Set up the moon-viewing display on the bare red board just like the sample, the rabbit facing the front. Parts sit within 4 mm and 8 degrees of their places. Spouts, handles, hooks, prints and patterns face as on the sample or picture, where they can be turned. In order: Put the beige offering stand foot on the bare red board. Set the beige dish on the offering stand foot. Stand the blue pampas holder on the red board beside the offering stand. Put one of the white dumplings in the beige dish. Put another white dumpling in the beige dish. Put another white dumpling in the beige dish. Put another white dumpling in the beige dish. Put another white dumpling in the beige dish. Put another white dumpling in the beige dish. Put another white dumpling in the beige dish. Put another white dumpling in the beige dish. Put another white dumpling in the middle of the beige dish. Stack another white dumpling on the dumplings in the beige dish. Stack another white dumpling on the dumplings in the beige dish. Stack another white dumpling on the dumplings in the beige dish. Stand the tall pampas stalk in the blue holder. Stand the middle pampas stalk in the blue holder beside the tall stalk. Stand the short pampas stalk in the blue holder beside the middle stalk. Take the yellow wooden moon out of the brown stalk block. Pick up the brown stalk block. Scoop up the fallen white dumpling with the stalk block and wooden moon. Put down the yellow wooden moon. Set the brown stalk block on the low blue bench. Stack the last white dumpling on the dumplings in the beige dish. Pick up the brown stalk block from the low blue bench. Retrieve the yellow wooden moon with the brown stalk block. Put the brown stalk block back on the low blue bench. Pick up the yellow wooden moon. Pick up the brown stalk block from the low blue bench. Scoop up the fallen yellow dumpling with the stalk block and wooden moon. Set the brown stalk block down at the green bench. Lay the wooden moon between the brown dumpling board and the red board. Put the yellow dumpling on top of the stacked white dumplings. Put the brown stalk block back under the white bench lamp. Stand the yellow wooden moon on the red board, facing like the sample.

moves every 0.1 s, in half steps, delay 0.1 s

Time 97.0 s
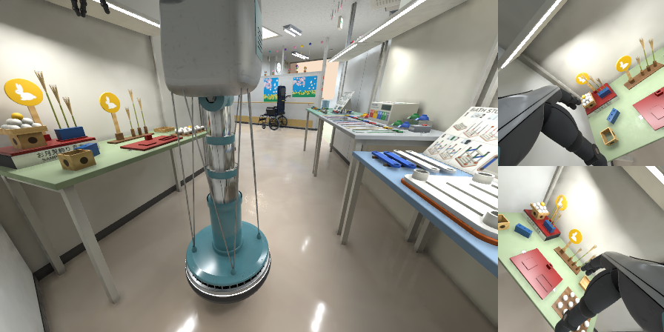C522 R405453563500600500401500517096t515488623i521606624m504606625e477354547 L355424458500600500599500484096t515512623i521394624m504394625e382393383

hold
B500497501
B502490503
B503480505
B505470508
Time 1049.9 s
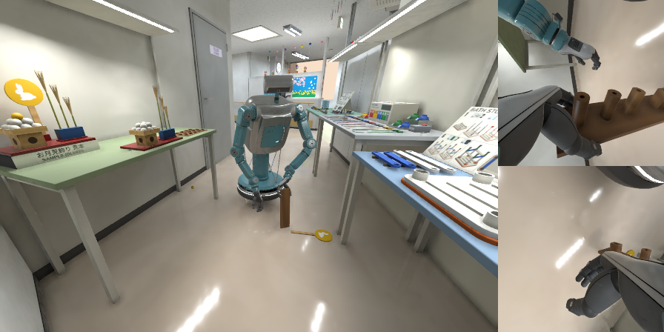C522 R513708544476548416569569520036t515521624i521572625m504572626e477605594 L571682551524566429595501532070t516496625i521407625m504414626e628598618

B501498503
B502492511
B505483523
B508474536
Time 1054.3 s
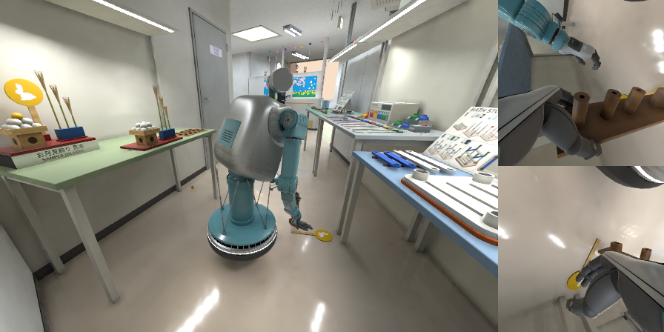C522 R599708488585549481476569568036t515521624i521572625m504572626e551605449 L588682545570566528462501592070t516496625i521407625m504414626e518598598

B498492511
B496485521
B495479531
B494473540
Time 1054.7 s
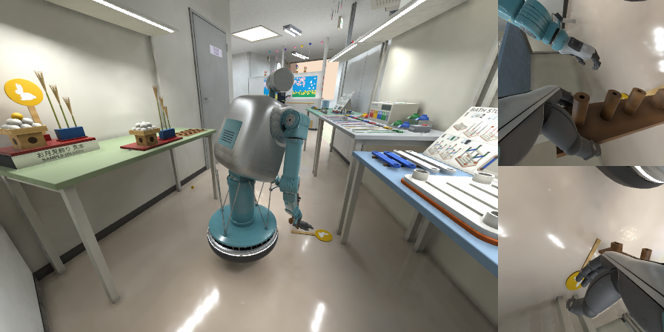C522 R601708488586549484473569567036t515521624i521572625m504572626e554605447 L587682545569566531458501591070t515496625i521407625m504414626e516598596

B492467548
B491461555
B490457562
B490453567
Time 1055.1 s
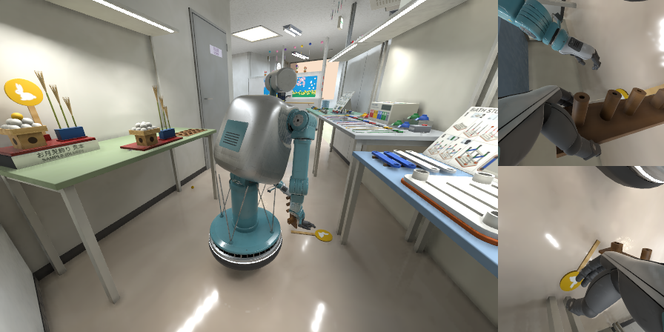C522 R605708491587548496464569562036t515521624i521572625m504572626e565605444 L584682545563566540446501584070t514495625i521407625m504414626e506598585

B490450572
B489448576
B489446578
B489445579
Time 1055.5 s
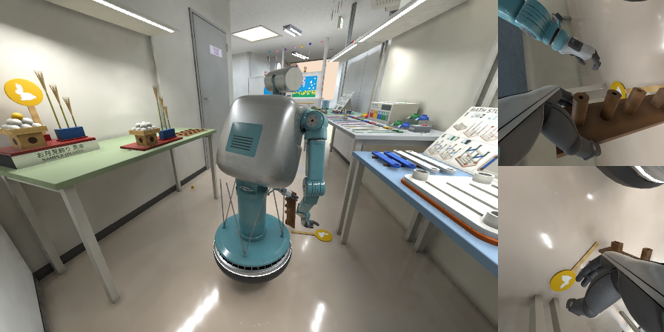C522 R612708496586548516451569553036t515521624i521572625m504572626e583605441 L580682544553566553429501570070t514495625i521407625m504414626e495598566

B489445580
B489445580
B489446578
Lt502479499 B490449575
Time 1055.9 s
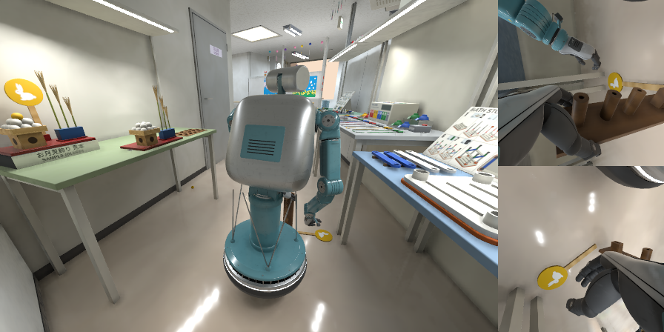C522 R618708503580548536440569540036t515521624i521572625m504572626e603605443 L575682542539566564414501551070t514495625i521407625m504414626e487598542

B490452571
B490455565
B491459559
B492463553
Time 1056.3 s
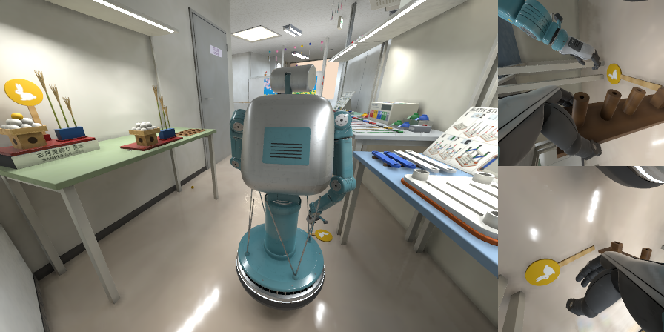C522 R621708510570548553433569526036t515521624i521572625m504572626e620605448 L571682539524566571405501531070t515496625i521407625m504414626e485598520

B493469546
B494475538
B495481529
B496486519
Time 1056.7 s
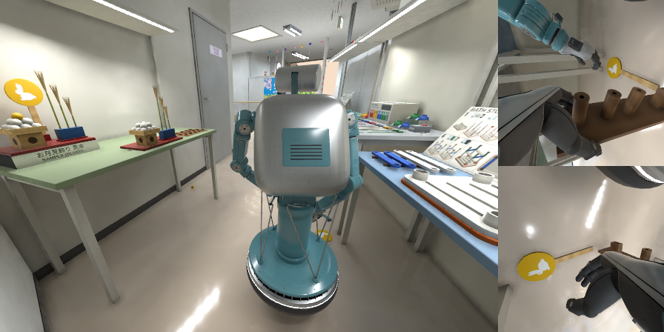C522 R623708516562549562430569515036t515521624i521572625m504572626e631605454 L569682537513566574401501517070t515496625i521407625m504414626e486598506

B498493510
hold
hold
hold
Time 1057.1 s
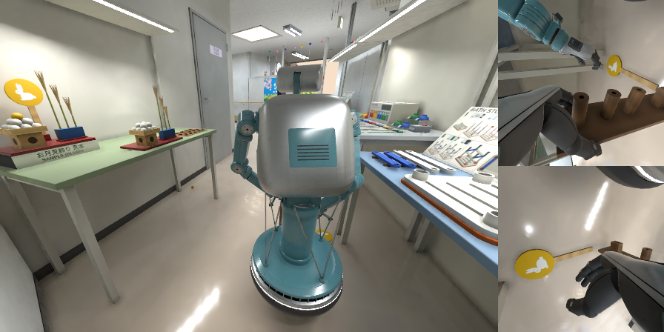C522 R623708517559549565429569513036t515521624i521572625m504572626e633605456 L568682536510566574401501513070t515496625i521407625m504414626e487598502

hold
L501504496
L504510493
L504514491
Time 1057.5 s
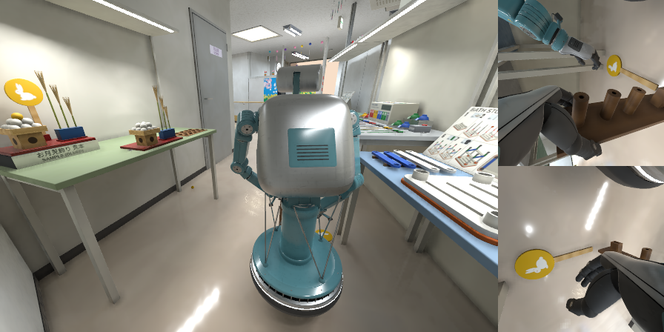C522 R623708517559549564429569513036t515521624i521572625m504572626e633605456 L568682536510566574401501513070t515496625i521407625m504414626e487599502

L504514491
L504516491500500498500
L506514491
L507510493
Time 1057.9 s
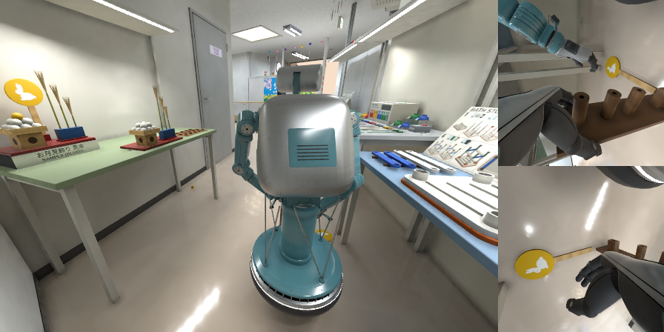C522 R623708517559549564429569513036t515521624i521572625m504572626e633605456 L569685534511566574401501513070t515496625i521407625m504414626e490600500

L511506494
L515502495
L513500496
L510500500
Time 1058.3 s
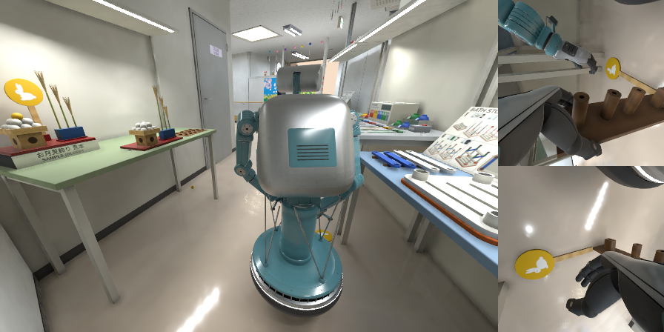C522 R623708517559549564429569513036t515521624i521572625m504572626e633605456 L571687533511566574401502513070t516496625i521407625m504414626e493601498

L510498502
L509498504
L509498508
L506498509
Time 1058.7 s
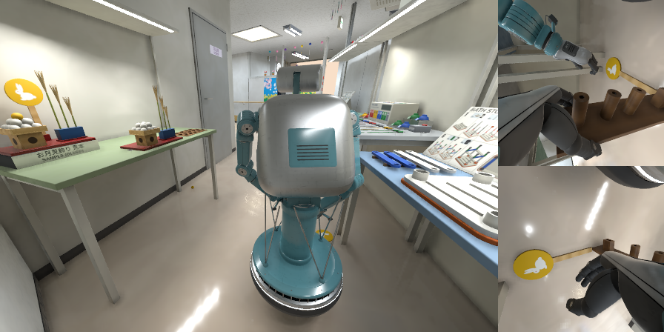C522 R623708517559549564429569513036t515521624i521572625m504572626e633605456 L574687533511566574401502513070t515496625i521407625m504414626e495601498

L506498509
L507498507
L509498508
L506500509
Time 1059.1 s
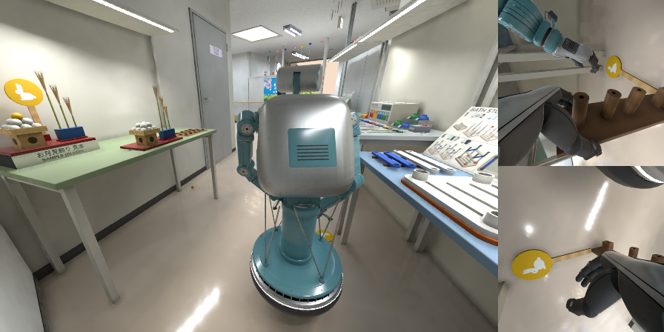C522 R623708517559549564429569513036t515521624i521572625m504572626e633605456 L575687535511566574401502513070t515496625i521407625m504414626e497601499

L506500509
L507498507
L509498506
L512498502
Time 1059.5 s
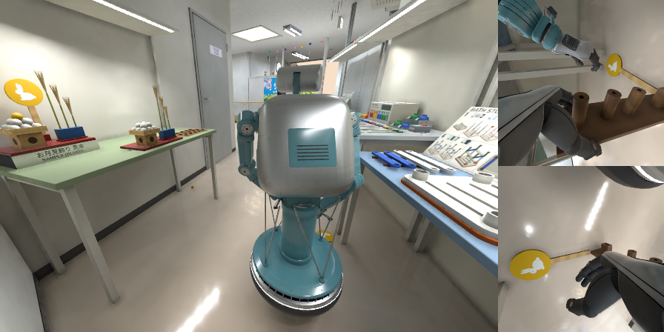C522 R623708517559549564429569513036t515521624i521572625m504572626e633605456 L576687537511566574401502513070t515496625i521407625m504414626e499601499

L513498498
L513500496
L513500496
L513498495
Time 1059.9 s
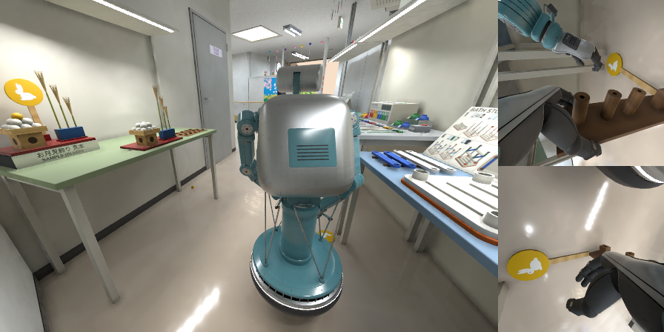C522 R623708517559549564429569513036t515521624i521572625m504572626e633605456 L579687537511566574401501513070t515496625i521407625m504414626e501601499

L513498495
L511498496
L509498498
hold
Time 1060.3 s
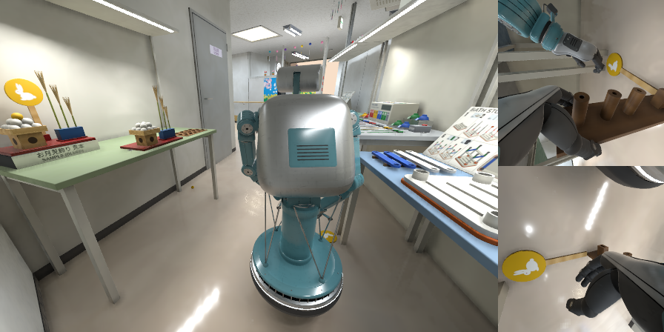C522 R623708517559549564429569513036t515521624i521572625m504572626e633605456 L581687536511566574401501513070t515496625i521407625m504414626e504601498

hold
hold
L502500502
L504500503
L505498505
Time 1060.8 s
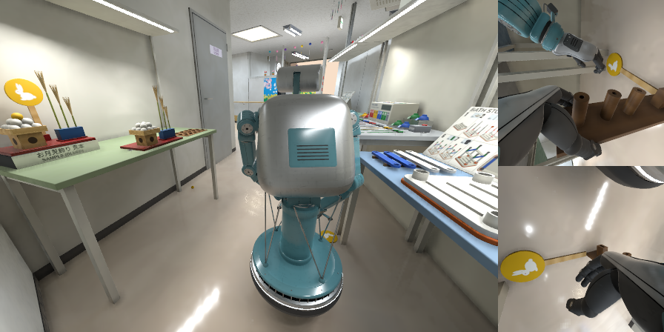C522 R623708517559549564429569513036t515521624i521572625m504572626e633605456 L582687536511566574401502513070t515496625i521407625m504414626e504601498

L505498507
L505500505
L506500501
L509500498
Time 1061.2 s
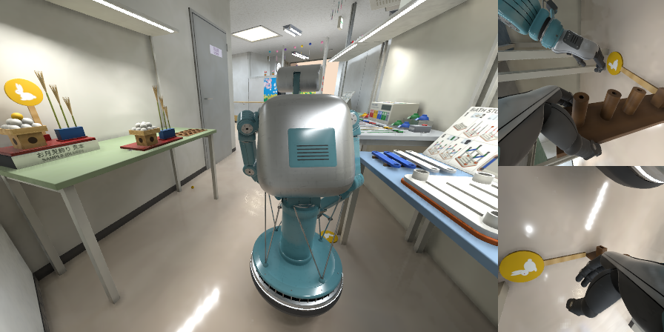C522 R623708517559549564429569513036t515521624i521572625m504572626e633605456 L583687537511566575401501513070t515496625i521407625m504414626e506601498

L509498498
L505498495
L504498491
L502500488
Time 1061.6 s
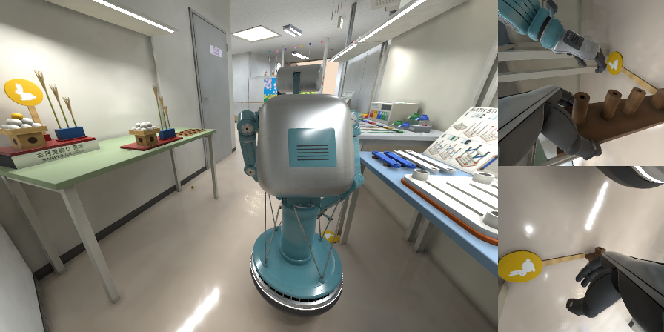C522 R623708517559549564429569513036t515521624i521572625m504572626e633605456 L585687537511566574401502513070t515496625i521407625m504414626e507601498

L502500488
L500498488
L500498488
L500500490
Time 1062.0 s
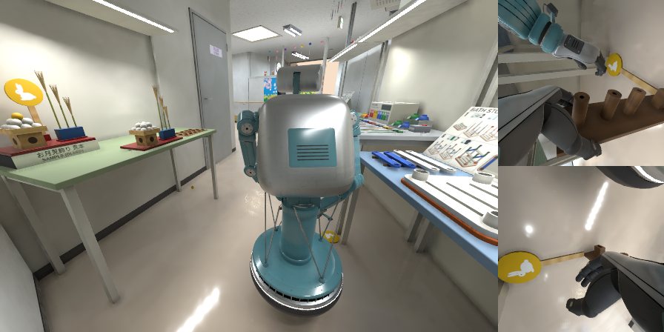C522 R623708517559549564429569513036t515521624i521572625m504572626e633605456 L585687534511566574401502513070t515496625i521407625m504414626e507602497

L502500490
L502498488
L502498488
L500498490
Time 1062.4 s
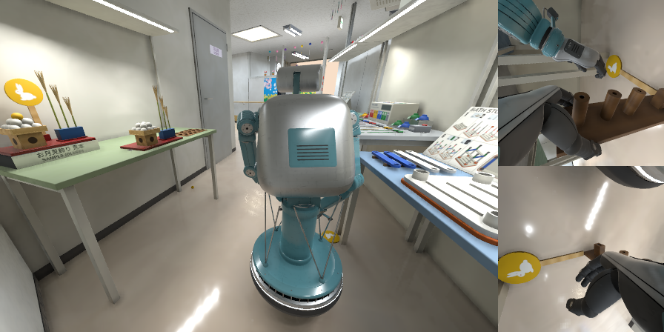C522 R623708517559549564429569513036t515521624i521572625m504572626e633605456 L585687532511566574401502513070t515496625i521407625m504414626e506602496

L500498490e500500502
L500500490e502500502
L502498492
L501498494
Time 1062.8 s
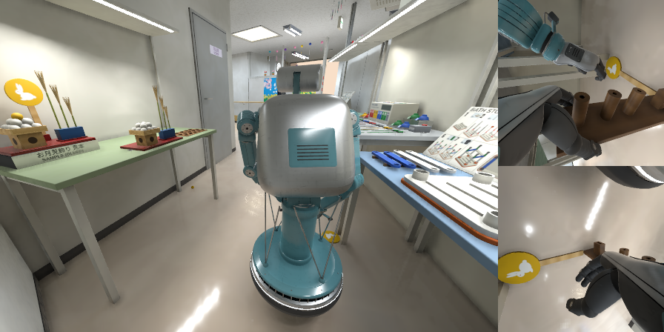C522 R623708517559548564429569513036t515521624i521572625m504572626e633605456 L585687530511566575401502513070t515496625i521407625m504414626e506602495

hold
hold
hold
L500500500498498498500
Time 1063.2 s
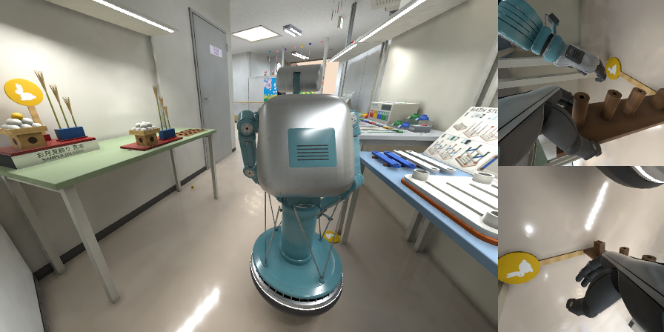C522 R623708517559549564429569513036t515521624i521572625m504572626e633605456 L585687529511566574401501513070t515496625i521407625m504414626e506602495

hold
L500500500499500496500
hold
hold
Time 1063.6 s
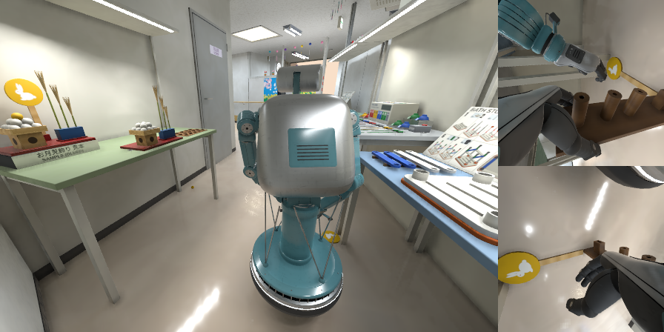C522 R623708517559549564429569513036t515521624i521572625m504572626e633605456 L585688530511566574401503512070t514495625i521407625m504414626e506602495

L500498498500500498500
hold
hold
L500498500
hold
Lt504479499i498520500
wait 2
L500498500499500496500
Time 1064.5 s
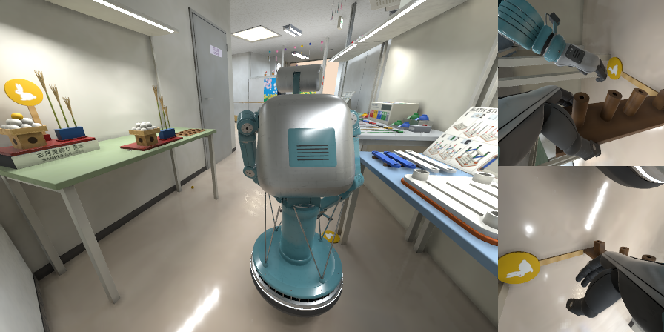C522 R623708517559549564429569513036t515521624i521572625m504572626e633605456 L585688530511566574401503512070t514496625i522407625m504414626e506602495

hold
L500498500499500496500
L500498498499500496500
L500498498499500494500
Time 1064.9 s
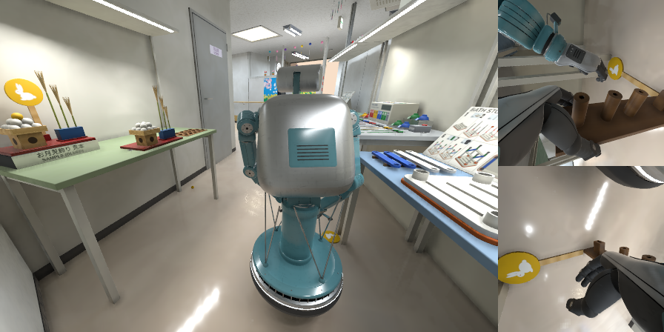C522 R623708517559549564429569513036t515521624i521572625m504572626e633605456 L585688530512566574401505512070t514496625i522407625m504414626e506602495

Lt506479499i497520500
L500494500
L500490500
L500486500
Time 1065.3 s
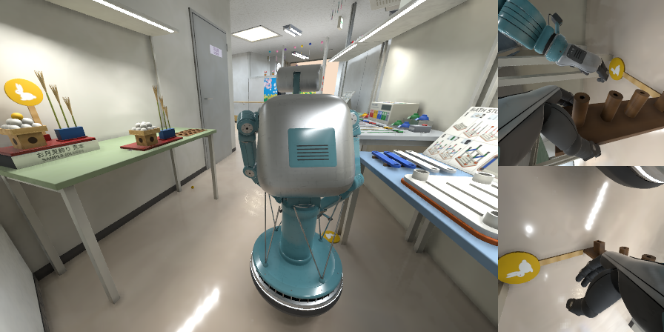C522 R623708517559549564429569513036t515521624i521572625m504572626e633605456 L585687529513566574401506512070t514496624i521407626m504414626e506602495

L502480500
L500476500
L502472500
L502472498
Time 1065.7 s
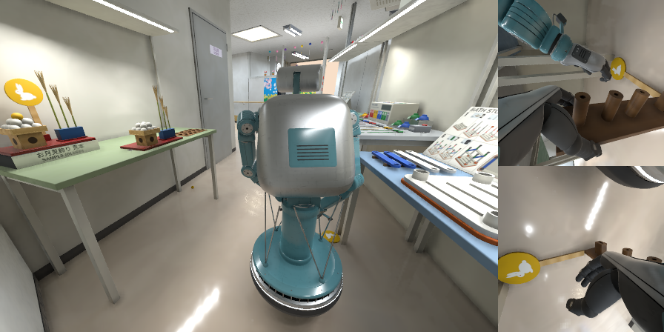C522 R623708517559549564429569513036t515521624i521572625m504572626e633605456 L585684530513566574401506512070t515496625i521407626m504414626e503602496

L502472498
L502474498
L502478500
L502484498
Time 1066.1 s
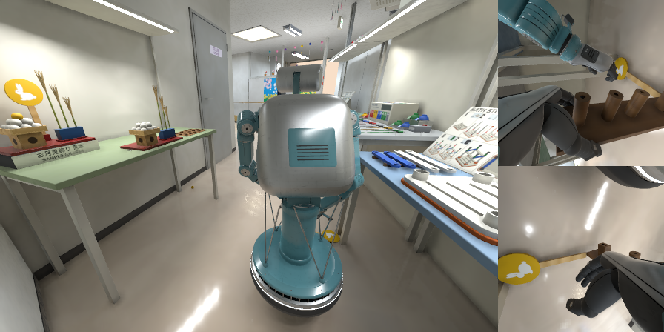C522 R623708517559548564429569513036t515521624i521572625m504572626e633605456 L585679529513566574401506512070t515496625i521407626m504414626e499602498

L502490500
L500494500
L500496500
hold
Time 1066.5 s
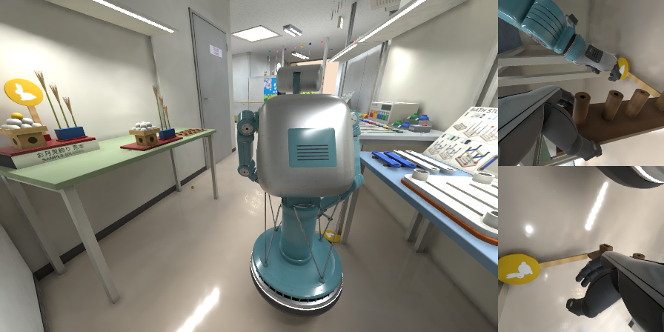C522 R623708517559549564429569513036t515521624i521572625m504572626e633605456 L586677529513566574401506512070t515496625i521407626m504414626e498601498

hold
L500496498
L502494498
L502486500499500496500
L502478500
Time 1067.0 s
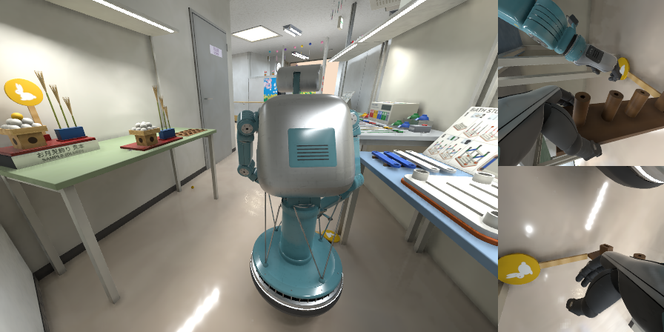C522 R623708517559549564429569513036t515521624i521572625m504572626e633605456 L586676529513566574401506512070t515496625i521407626m504414626e497601498

L504470499
L507462497
L509458498
L511456498e493488523
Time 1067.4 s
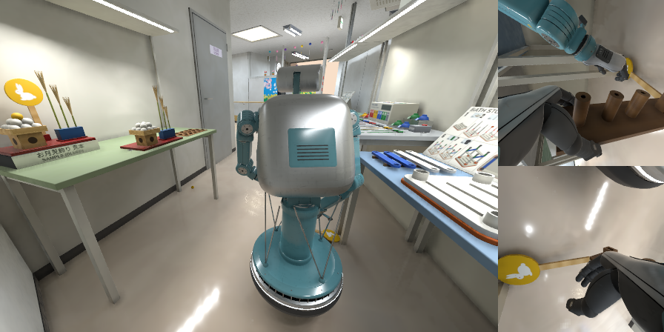C522 R623708517559548564429569513036t515521624i521572625m504572626e633605456 L587670529514566574401507512070t515496625i521408626m504414626e495600500

L513454496500502498500e497488524
L513454496
L513456496
L515458499
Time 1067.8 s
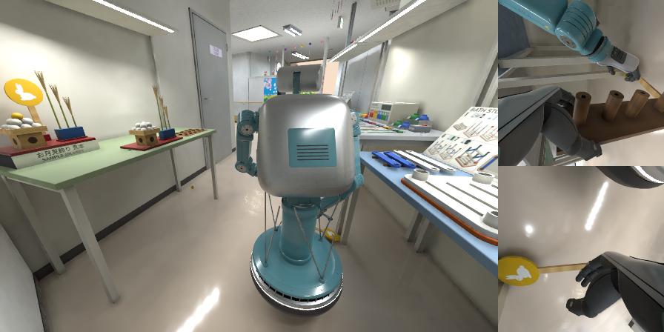C522 R623708517559548564429569513036t515521624i521572625m504572626e633605456 L589661529514566574401507513070t515496625i521407626m504414626e494598505

L517460497
L517462497500500498500
L515470497
L511478498
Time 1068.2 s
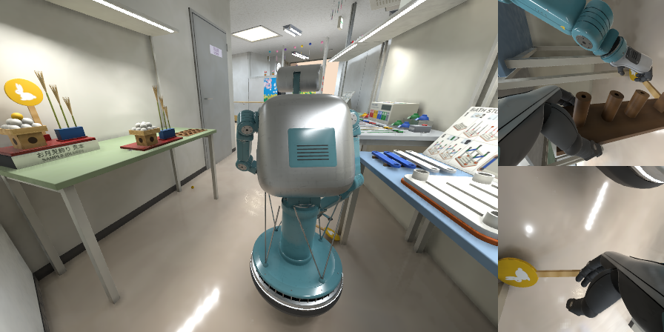C522 R623708517559548564429569513036t515521624i521572625m504572626e633605456 L592653528514566574401506513070t516496625i521407626m504414626e494596507

hold
hold
hold
L503492496
L507482493498500500500
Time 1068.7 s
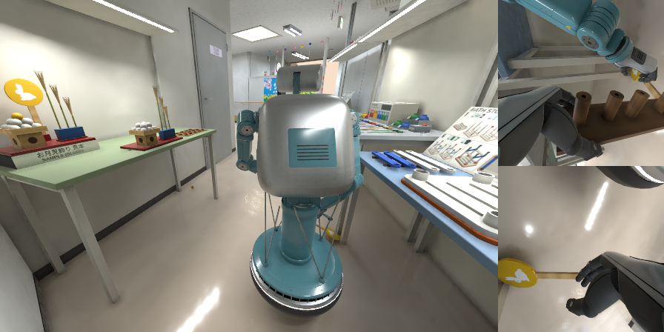C522 R623708517559549564429569513036t515521624i521572625m504572626e633605456 L593651528514566574401506513070t516496625i521407626m504414626e495596508

L514472493
L520464492498500500500e517492518
L524458491
L527456489498500500500
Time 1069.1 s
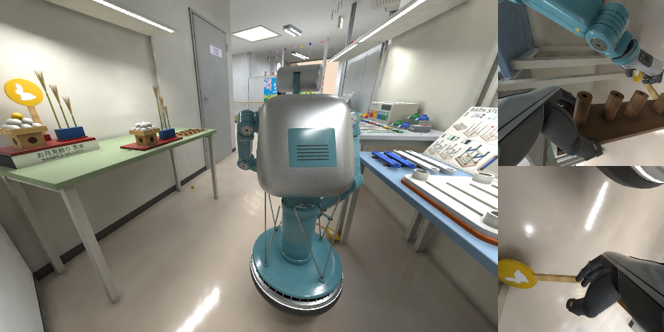C522 R623708517559548564429569513036t515521624i521572625m504572626e633605456 L596646527513567573401506512070t516496625i520407625m504414626e497595510

L529456489t502478499i499518500
L529458489498500500500
R503504505 L529462489
R506506511 L528466491498500500500
